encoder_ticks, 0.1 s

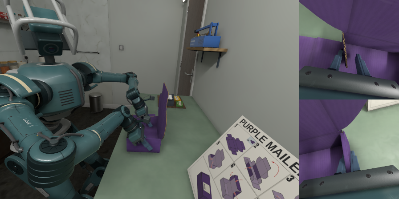R joints 79 31 -93 113 -140 77 -99, 505 -61 33, 61 8 -79, 12 -99 -1, 9. L joints 81 42 -91 118 -130 83 -95, 484 142 37, 51 4 -86, 9 -100 1, 37. Torso joints 321. Base. Camera 549 -580 469, -10 93 -36, 99 12 5
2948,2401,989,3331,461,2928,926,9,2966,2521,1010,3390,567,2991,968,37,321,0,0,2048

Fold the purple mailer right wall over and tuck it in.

2932,2402,974,3332,416,2912,944,0,2970,2445,1015,3325,577,3004,973,36,321,0,0,2048
